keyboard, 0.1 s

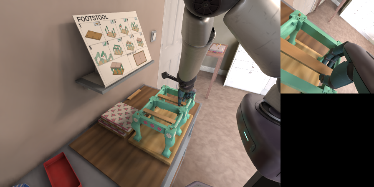R 227 450 609, -4 100 3, 53 -1 84, 21, tips 15 27 125, 24 63 125, 6 63 125, -10 43 56, -22 42 51. Base. Camera 659, 1 55 84, 100 -1 0

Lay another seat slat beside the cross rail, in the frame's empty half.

> x15
